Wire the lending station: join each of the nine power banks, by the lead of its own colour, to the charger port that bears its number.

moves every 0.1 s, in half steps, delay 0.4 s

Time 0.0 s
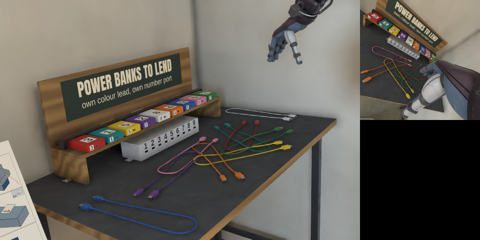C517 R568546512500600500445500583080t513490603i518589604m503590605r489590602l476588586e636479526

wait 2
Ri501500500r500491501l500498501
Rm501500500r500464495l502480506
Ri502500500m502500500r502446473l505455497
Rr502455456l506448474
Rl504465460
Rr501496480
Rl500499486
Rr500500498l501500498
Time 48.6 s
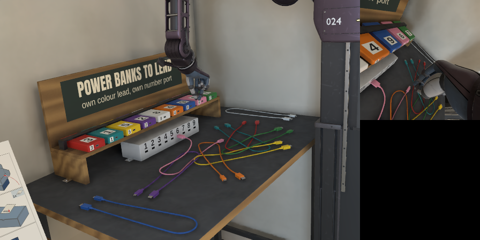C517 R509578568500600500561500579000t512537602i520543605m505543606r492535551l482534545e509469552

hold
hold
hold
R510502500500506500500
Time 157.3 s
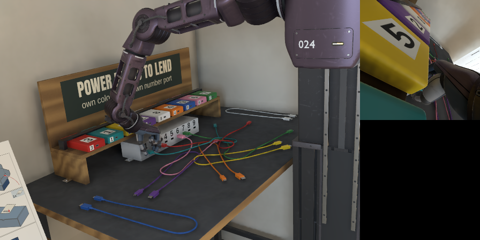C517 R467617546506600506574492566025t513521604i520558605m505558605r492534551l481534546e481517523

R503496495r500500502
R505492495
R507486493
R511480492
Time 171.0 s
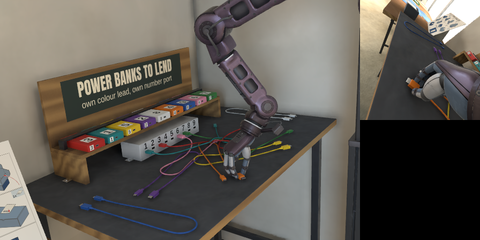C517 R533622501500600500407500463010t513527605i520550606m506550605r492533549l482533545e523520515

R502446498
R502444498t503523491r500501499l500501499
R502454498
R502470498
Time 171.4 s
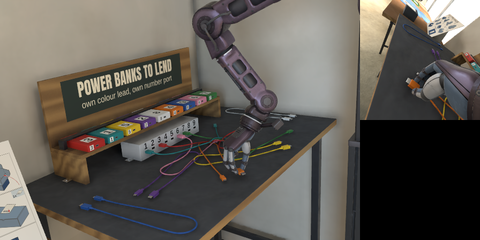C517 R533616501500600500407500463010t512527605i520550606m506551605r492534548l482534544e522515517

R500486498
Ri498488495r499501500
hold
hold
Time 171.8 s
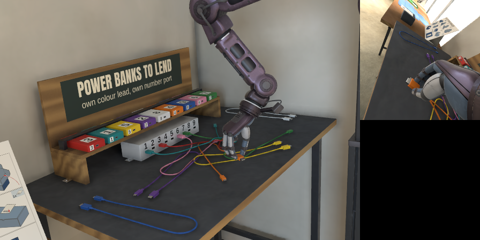C517 R533606501500600500407500463010t512527605i520550606m506551605r492535547l482535543e521506520

hold
B500499500
B497493500
B491481500
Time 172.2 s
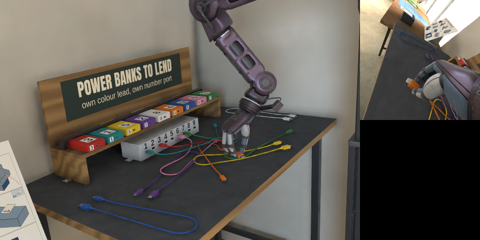C517 R533606501500600500407500463010t512527605i521550605m506551605r491536547l482535543e521506520

B485469500
R497502509 B480459500
B478454500
Rt504523491i497489496m498488494 B478454501
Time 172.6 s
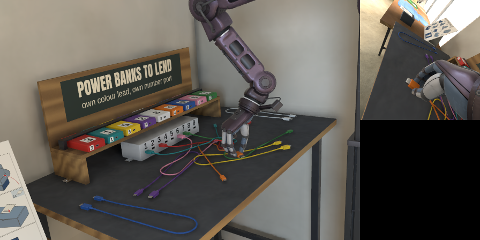C517 R531605503500600501407500463010t512527605i521550605m506551605r491536547l482535543e519506524

B480458501
B484466500
B489477500
B495490500
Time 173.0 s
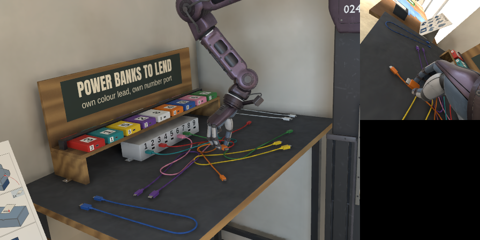C517 R520606523500600500407500463010t512527605i520550605m506551605r491536547l482535543e509505542

Rt503521493i499489496m500491496
Rt502517495i499491497m500493497
hold
hold
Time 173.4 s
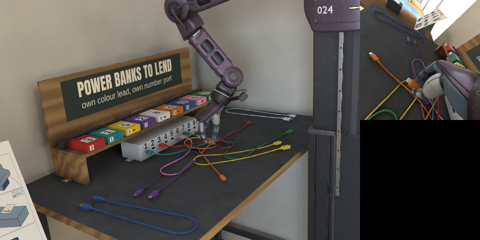C517 R515606534500600500407500463010t513527605i519550606m504550605r491536547l482535543e504506552

Ri498489496m501496499
hold
hold
hold
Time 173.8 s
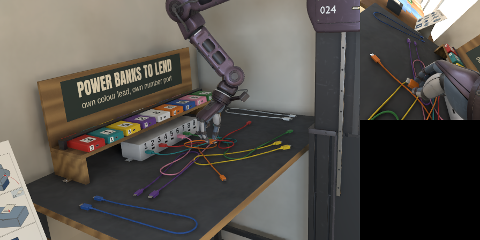C517 R516606532500600500407500463008t513529605i521551606m504547604r491536547l482535543e504506552

hold
R500500500500492500500
R498500502500484500500
R498500502500478500500
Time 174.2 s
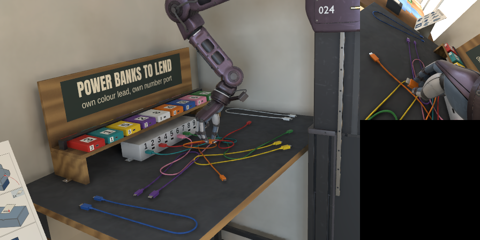C517 R515606533500600500407500463008t513529605i521551606m505548604r491536547l482535543e504506552

R498498502500474500500
R496498503500468500500
R497500505500464500500
R497500505500462500500
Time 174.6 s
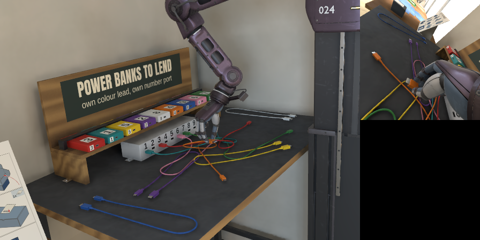C517 R515606533500600500411500454008t513529605i521551606m505548604r491536547l482535543e504504553

R497498505500462500500
R496498503500462500500
R496500503500462500500
R497500505500462500500i497488495m500497498
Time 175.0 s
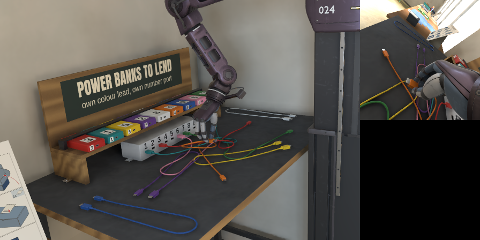C517 R514606534500600500426500433008t513529605i521551606m505548604r491536547l482535543e504502554

R497498505500462500500
R496498503500462500500
R496500503500462500500
R497500505500464500500
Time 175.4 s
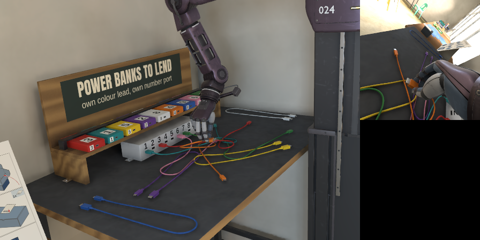C517 R513606536500600500448500415008t513529605i521551606m505547604r491536547l482535543e504499554

R497498505500464500500
R497498505500462500500
R497500505500462500500
R496500503500462500500
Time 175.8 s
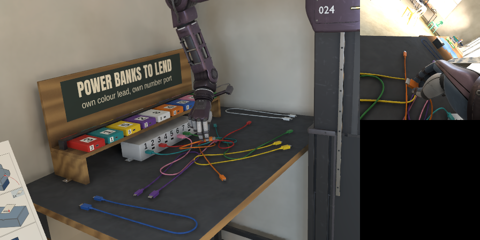C517 R512606537500600500474500404008t513529605i521551605m505548604r491536547l482535543e504498554

R496500503500462500500
R496498503500462500500
R497498505500462500500
R499500504500462500500
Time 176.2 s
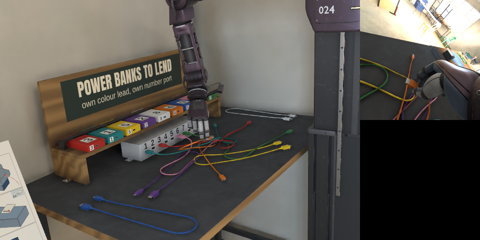C517 R511606538500600500501500400008t513529605i521551605m505548604r491536547l482535543e504497554

R499500504500462500500
R497498505502462500500t504515494i496488495m500498499
R497498505502462500500
R496500503500462500500
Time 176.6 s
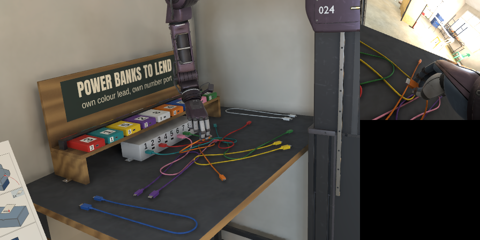C517 R510606540500600499529499404008t513529605i521551605m505548604r491536547l482535543e504497554

R498500502500462500500
R499500504500462500500
R499498504500462500500
R497498505500462500500t501515495m500499500
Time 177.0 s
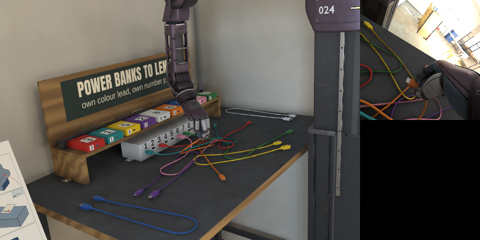C517 R509606541500600500555500416008t514529604i519551605m505547604r491536547l482535543e503497553

R496500503500462500500
R497500505502464500500
R497498505500462500500
R497498505500462500500
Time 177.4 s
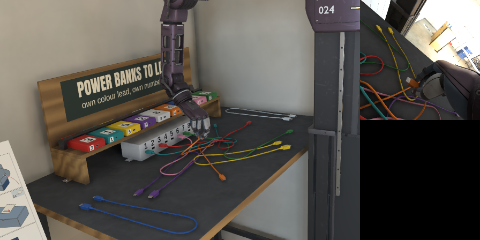C517 R509606542500600499576500435008t514529604i519551605m505547604r491536547l482535543e503497553

R499500504500462500500
R496500503500462500500
R496498503500462500500
R499498504502462500500
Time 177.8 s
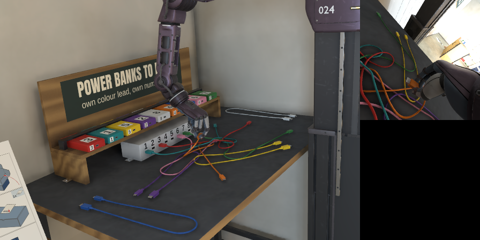C517 R508606544500600499591500459008t513529604i519551605m505548604r491536547l482535543e502498552

R499500504502462500500
R497500505500462500500
R497500505500462500500
R499498504500462500500
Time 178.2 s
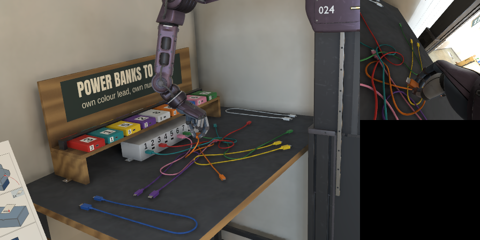C517 R507606545500600500599499485008t513529604i519551605m505548604r491536547l482535543e502499551

R496498503500462502500
R497498505500462502500t501514495m500499501
R499500504500464500500
R497500505500464500500
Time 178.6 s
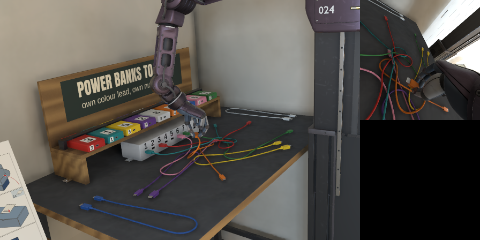C517 R506606546501600500599499514008t513529604i519551605m505548604r491536547l482535543e502500550

R497498505502462500500
R497498505502462500500
R498500502500462500500
R499500504500462500500
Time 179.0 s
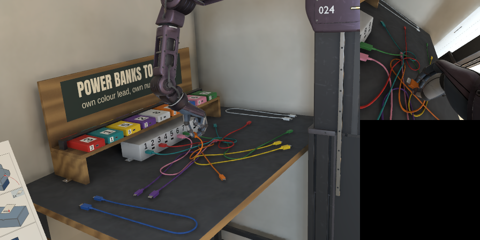C517 R505606548500600499592500540008t512529604i519551605m505548605r491536547l482535543e501500550

R499500504500462502500
R497512505500466502500
R498524502500470500500
R500532500500482500500
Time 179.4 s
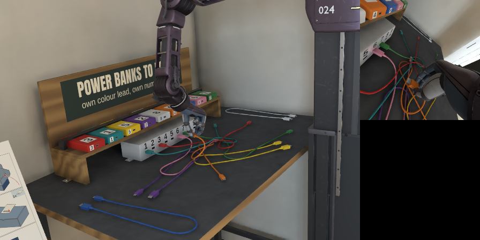C517 R504606549501600500576500564008t512529604i519551605m505548605r491536547l482535543e501500550

R500532500e493526479
R502520500
R499504496500500500500
R502498500
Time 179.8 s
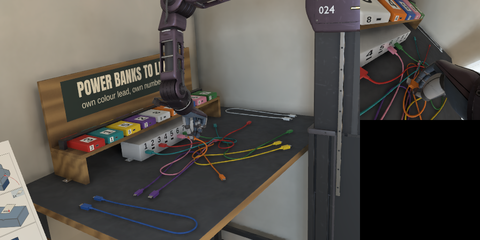C517 R503610550500600500561500579008t512529604i519551605m505548605r491536547l482535543e501504548

hold
R500500500
R491502505502504500500
R478504516506510497500m500498498
R462506530509516493500
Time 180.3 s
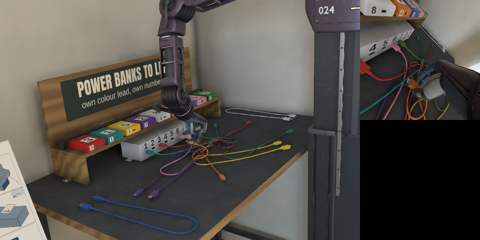C517 R504613550500600500561500579008t512529604i519551605m505548605r491536547l482535543e500506546

R450510540511520492500
R451514538507516495500t503515495i499487495m500498500
R458516531504510497500t503517494i498486494m500497499
R471510523t503521491i498488496m500492496
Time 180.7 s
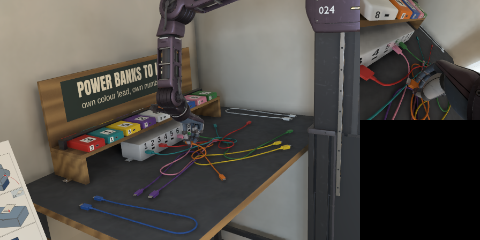C517 R499614554503600503566496575008t512529604i519551605m505548604r491536547l482535543e500508544

R482504515502502500500t503522491
R493500505t503519493i498490497m500493497
Rt502515495i499490497m499495498
hold
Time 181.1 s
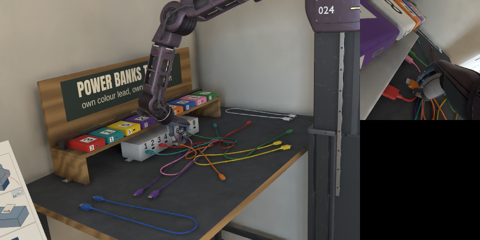C517 R490617561507600506572491569008t512529604i520551605m505548604r491536547l482535543e500516540

hold
R495498505
R489498508
R485498510
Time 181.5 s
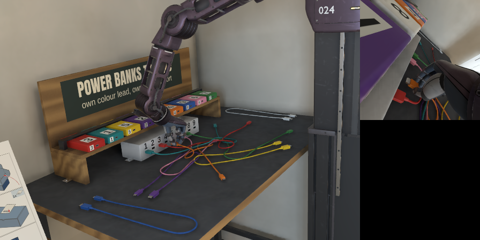C517 R489617562507600507572490568008t512529604i521552606m505548604r491536547l482535543e500517540

R487498508
R489498508
R491498505
R493496505
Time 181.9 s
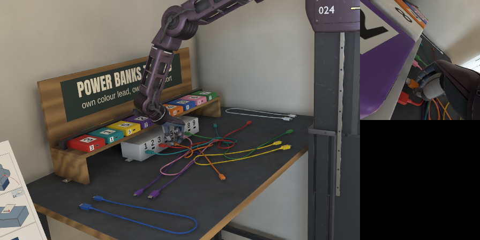C517 R486617564507600507572490568008t512529604i521551606m505548604r491536547l482535543e501518539

R493496505t503517494i497489496m500494497
Rt503519493i497488496m500493497
Rt504521491i497487495m500492496
R494498503t504521491i497486495m500491496
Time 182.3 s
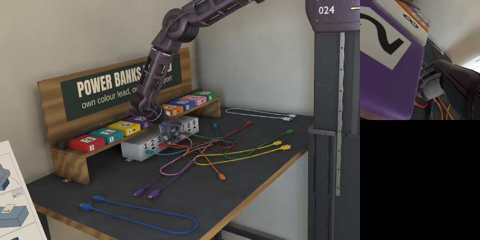C517 R484617565507600506572490568008t512530604i521552606m505548604r491536547l482535543e501520539

hold
hold
R495496505t504525488i498483493m500489494
R493496505t506534481i497478490m500485492
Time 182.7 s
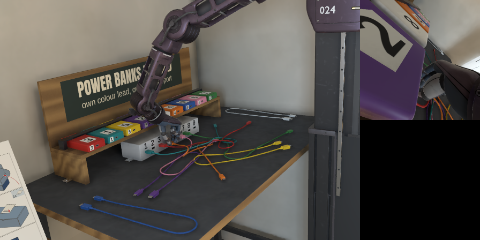C517 R484617565507600506572490568007t512530604i520552606m504548604r491536547l482535543e501521538

R491496505502500500500t506535480m500484491
R490498503504500499500t507535479i496477489m500483490
R490498503m502482490
R488498504
R487498506502498502500
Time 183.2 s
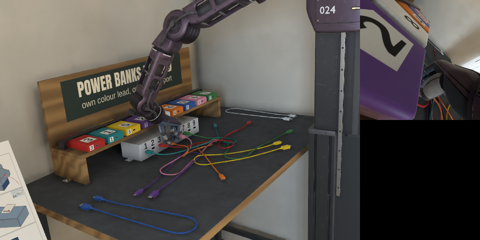C517 R484617565508599506572490568007t510531604i520552606m503548604r491536547l482535543e501521538

R487498508
hold
R489496508i498477490m501483491
hold
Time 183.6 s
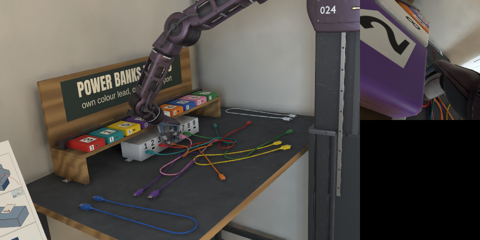C517 R483617565509599508572488568006t511532604i518553606m503548604r491536547l482535543e502523536

hold
R487496510504500501500
R485496510
R486496512499498506500
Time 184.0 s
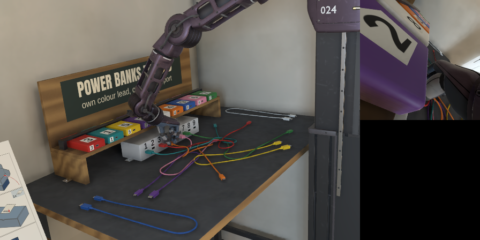C517 R483617565510599508572488568006t511532604i520553606m504548604r491536547l482535543e502524536

R486494512495498509500
hold
R486496512503498504500
R485496510
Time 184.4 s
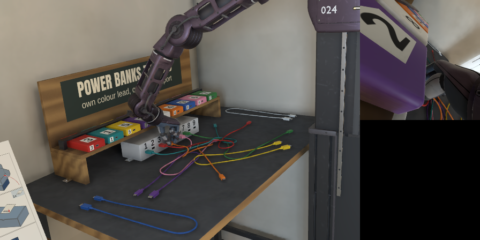C517 R484617564510599508573487567006t512532604i522552606m505548605r491536547l482535543e502524536

hold
hold
R489496508t505533481i494479491m499484491
R495496505t505530484i495481492m499486492
